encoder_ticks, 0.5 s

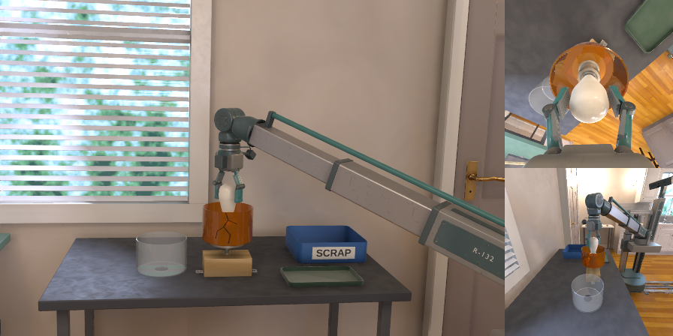R joints 44 108 247 250 0 -108 -86, 700 -634 229, 0 0 -100, -67 74 0, 65. Torso joints 447. Base. Camera 873 1011 561, -14 -98 -15, -99 14 3
2552,3280,247,250,2046,815,1066,65,447,0,0,2048

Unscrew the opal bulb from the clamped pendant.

2552,3280,247,250,2049,815,1967,65,447,0,0,2048
